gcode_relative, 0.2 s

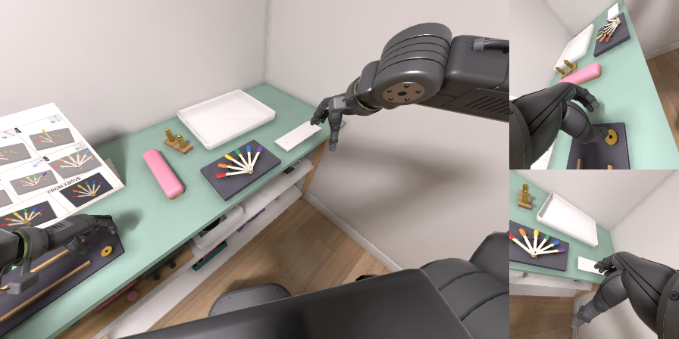R 420 -238 1074, 0 0 -100, 100 0 0, 81, tips 13 -10 103, 18 89 104, 3 90 105, -11 90 102, -24 88 86. L 331 336 895, 0 -2 -100, -88 48 -1, 37, tips 13 -15 104, 20 -64 105, 5 -64 105, -8 -33 56, -17 -32 50. Base. Camera 126 -14 1335, 63 -12 -77, -18 -98 0

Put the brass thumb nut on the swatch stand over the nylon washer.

T2 G91 G1 X-4.2 Y8.7 Z-16.8 A0.4 B-0.1 C0.2 S37.1
